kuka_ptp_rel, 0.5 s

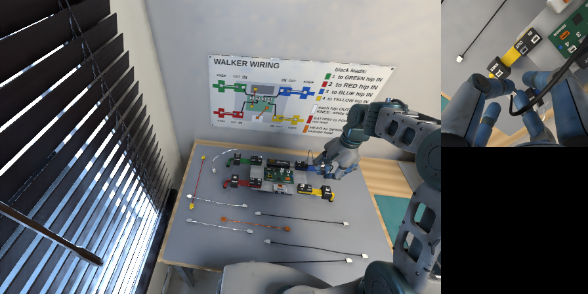R joints 67 -71 24 100 0 55 1, 521 -129 178, 0 0 -100, 100 5 0, 2, tips 0 -13 157, 28 0 159, 0 9 157, -44 0 160. Torso joints 577. Base. Camera 17 178 805, 65 13 -75, 19 -98 0

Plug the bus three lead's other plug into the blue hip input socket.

PTP_REL {A1 -12.12, A2 6.63, A3 8.22, A4 -18.06, A5 -0.05, A6 9.82, A7 5.54}
GRIP(0.0)
